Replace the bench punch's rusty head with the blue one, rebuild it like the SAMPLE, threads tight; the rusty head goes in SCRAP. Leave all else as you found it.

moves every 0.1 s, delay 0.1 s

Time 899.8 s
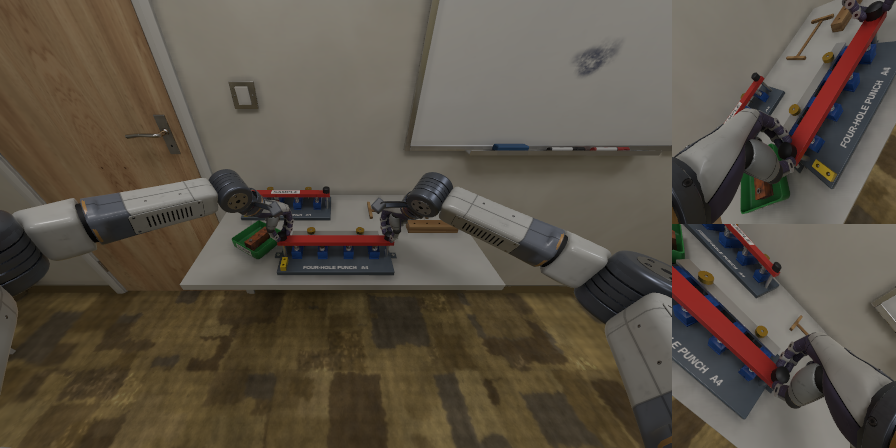C539 R536611376500600500479500598020t515530623i523564624m506565624r490541563l479539557e605571298 L457611375500600500453500412020t515470623i523436625m505435624r490460563l479461557e387552296 E500538

R499498501500506500500t502524491l500500498 L499499501500505500500r500500497l500500498
R499498500500519500500r500500497l500500498 L499499501500519500500r500500497l500500498
R498498500500530500500 L499500501500530500500
R498499501500536500500r499501497l500501498e478499516 L499500501500536500500t500475491m499511496r500499497l500499498
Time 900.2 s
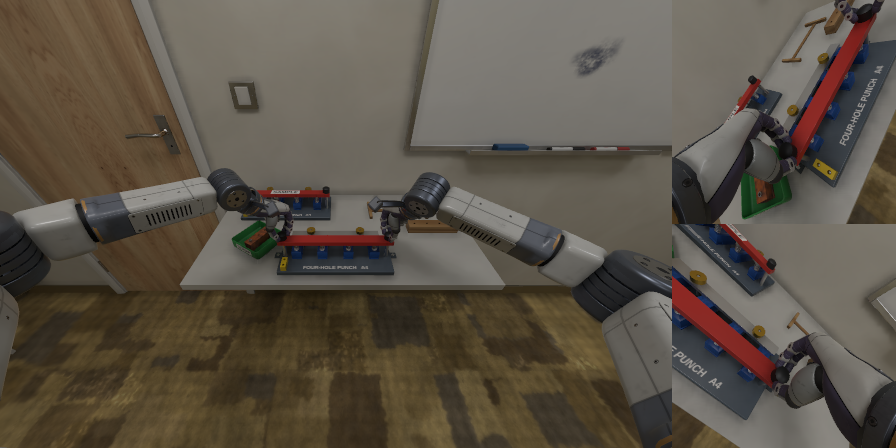C538 R536611376500600500490500599019t514530623i524563625m506565624r491540560l479540554e604572299 L457610375500600500444500417019t517470624i523436625m506436624r490460560l479461554e387553296 E500538

R499498501500538500500 L500500500500537500500
R500498501499538500500t511524492i497491497l500501498 L501499499500538500500t495475490i499515495m500508496l500499498e514513510
R501498501499532499500 L502499499500533499500t491476491r499499499
R500498500500519499500t516524492m500488495r500501499l500501499 L502499498500519499500
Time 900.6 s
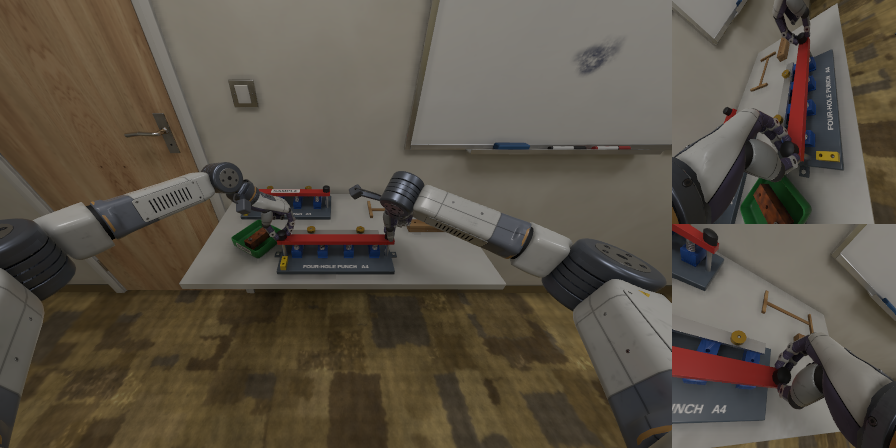C539 R536610376499600500540500592017t506531622i524561624m506565625r490541557l479541552e595571305 L457610376500600500411500454017t525469624i523434625m505439624r490459557l479459552e391558299 E500538

Rt517524491 L502498497500507500500t488477491m501505498r500498499l500499499
Rt519525491r500502499 Lt487477490
Lt486477490
Rt513515496i499495498m499492497r500501500 Lt493486496i499510498m501503499
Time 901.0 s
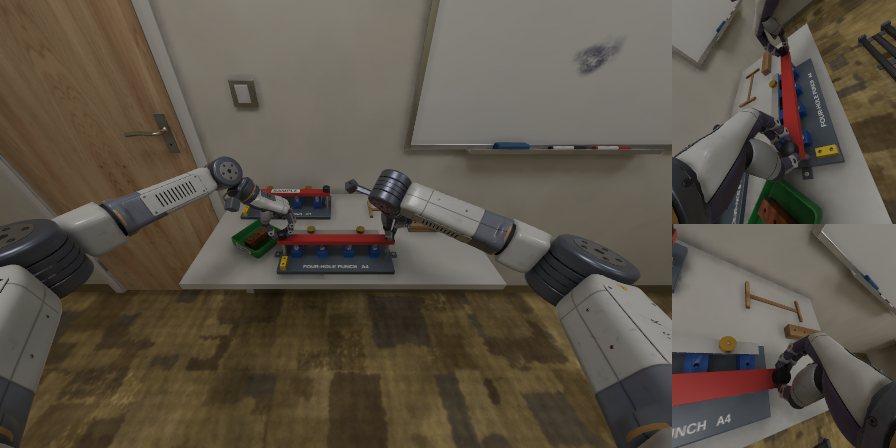C539 R536610376500600500554500584017t505531622i524561624m507565625r490543556l478542551e591571307 L457610376501600500405501469016t524468623i524434625m505440623r490457556l478458551e393560300 E500538

Rt502503500i500499500m500499500r500499500 Lt499498500i500502500m500501500r500501500
Rt500498500i500502500m500502500 Lt500502500i500498500m500498500
Rt500496500i500504500m500504500r500499500 Lt500503500i500496500m500496500
Rt502492500i500508500m500508500r500499502l500499501 Lt498508500i500492500m500490500r500501502l500501501
Rt507490501i500510500m499508500r500497503 Lt494509500i500494500m501488501r500501504l500502504
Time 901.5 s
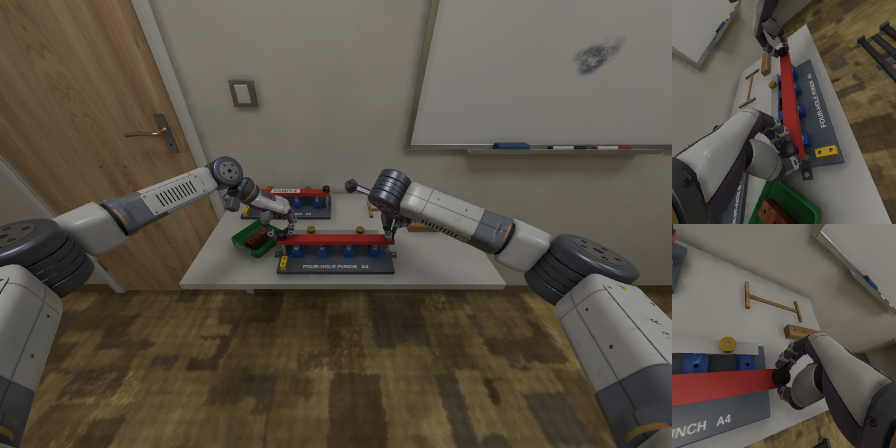C539 R536609376500600500554500584023t505528623i524564625m507568625r490542556l478542551e591571307 L457609376501600500405501470022t524472624i524432626m504438624r490458556l478458551e394560300 E500538

Rt508494501m499503500r500499505l501498505 Lt493507500l500501503
Ri500503500l501499504 Lt494503500i499500500m501496501r500501506l501501505
R500499500t504500501r500500503
R501495500i500500501r500500502l500500502 L500496500t498500500m501500500r500501504l500500503
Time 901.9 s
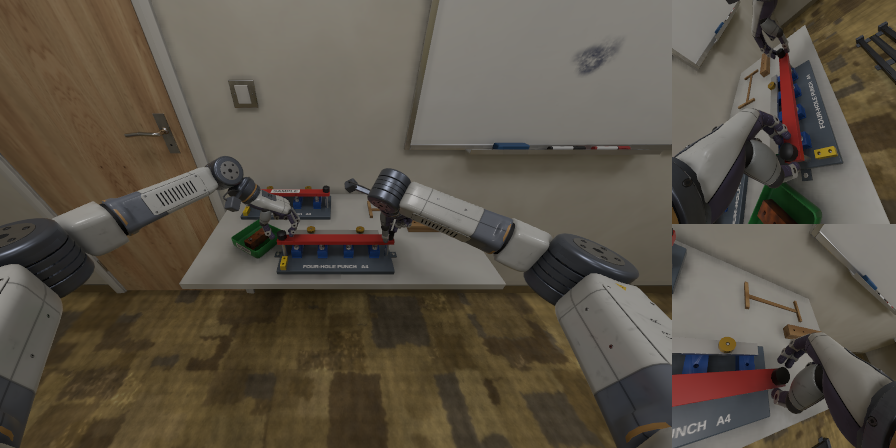C539 R536609376500600500554500584039t512520624i524573625m506574625r490540561l479540555e591571307 L457609376500600500405500470039t517480624i524426626m505426625r491459561l478460555e394560301 E500538

R502489499500496500500t502490501i500510501m500510501r500500502 L499490500500499500500t499509500i500491500m501491500l500500502
R504482498500488500500t501478500i500522500m500522500r500500502l500500502e514488495 L496483498500496500500t499521500i500479500m500479500r499500502l500500502
R508477496500478500500m500520500r500500502 L491477495500491500500t499520500i500479500m500480500
R515474492500465500500r500500502l500500502 L484472491500486500500t500513500
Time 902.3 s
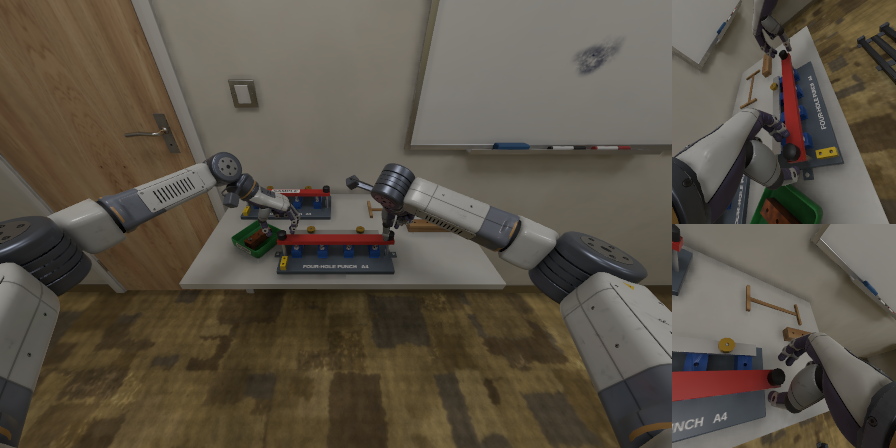C539 R536605376500600500548500588059t515510625i524584626m506584626r490540563l478540557e593569307 L457606375500600500405500468058t515489625i524417626m506416625r490460565l478461558e393558300 E500538

R523474487500455501500m500504500r500500502 L476471487500483500500e473480477
R531474484500450501500 L469472483500481500500
R535475481500449500500 L466474481500481500500
R535477481500450500500 L466477482500482500500
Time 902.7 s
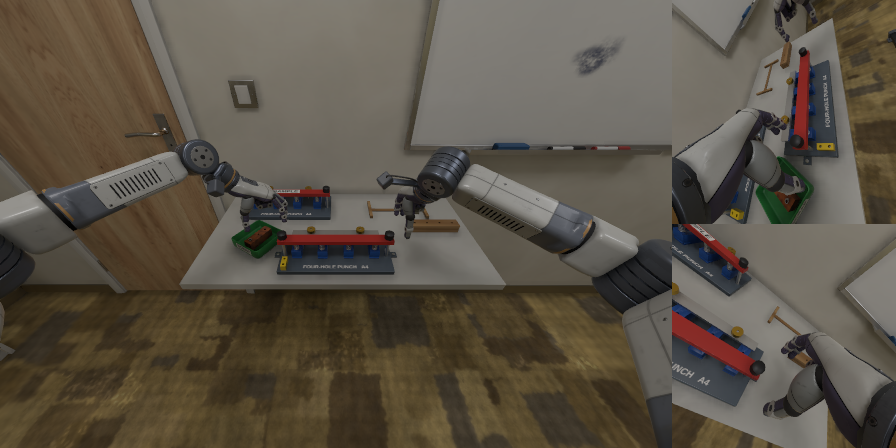C539 R545595371500600500492500600083t515498624i524595625m506596625r490540566l478540559e610565295 L448595370500600500415500447083t515502624i524404626m506404625r490460566l478460559e382551291 E500538

R531479484500456501500 L471481485500485500500
R524484489500467501500 L478486489500489500500
R515491493500479501500 L487492493499493500500
R507496496
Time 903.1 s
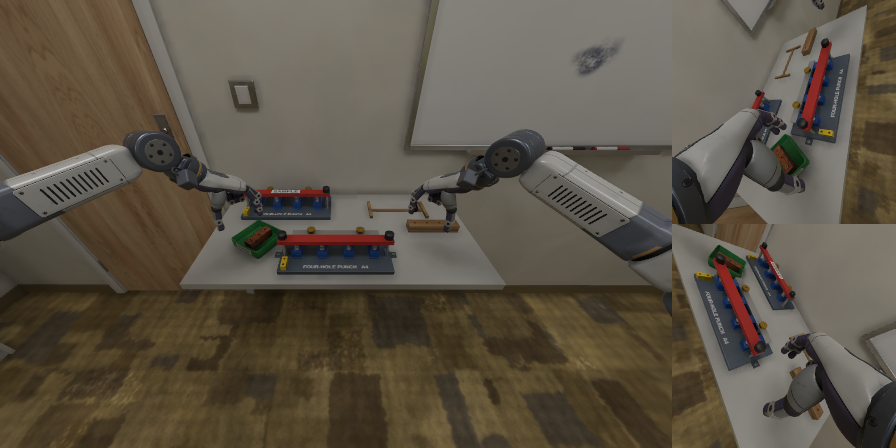C538 R557587365500600500436500577083t515498624i524595625m506596625r490540566l478540559e621563285 L436586364500600501428501430083t515502624i524404626m506404625r490460566l478460559e373548280 E500538

R502499499500497500500
L500500501
hold
hold
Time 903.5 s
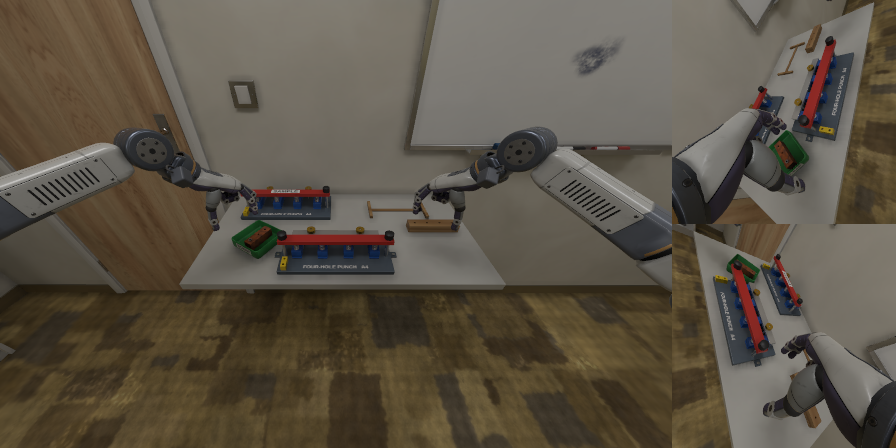C539 R559585364500600501430499571083t515498624i524595625m506596625r490540566l478540559e621563284 L434586363500600500430500428083t515502625i524404626m506404625r490460566l478460559e372548279 E500538

hold
hold
hold
hold
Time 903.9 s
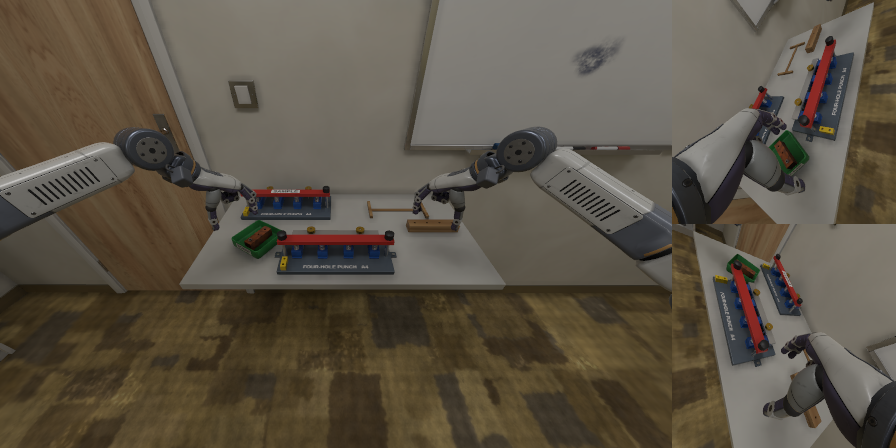C538 R559586364500600501430500571083t515498624i524595625m506596625r490540566l478540559e621563284 L434586363500600500430500428083t515502625i524404626m506404625r490460566l478460559e373548279 E500538

hold
hold
hold
hold
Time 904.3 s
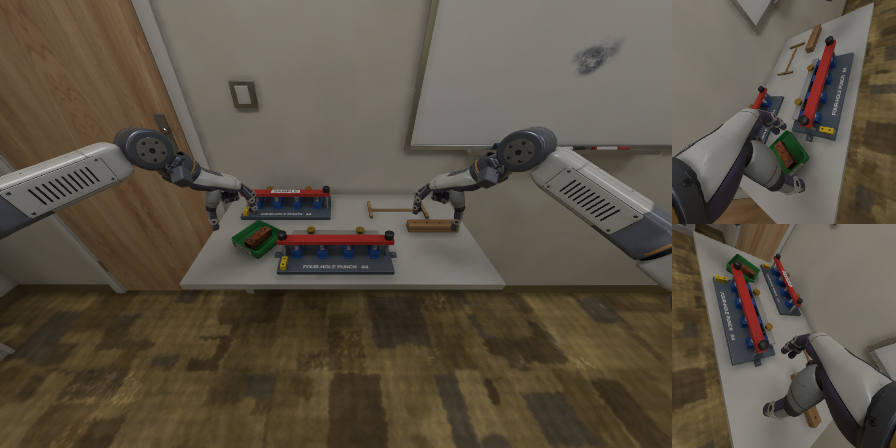C538 R559586364500600501430500571083t515498624i524595625m506596625r490540566l478540559e621563284 L434586363500600500430500428083t515502625i524404626m506404625r490460566l478460559e373548279 E500538

done
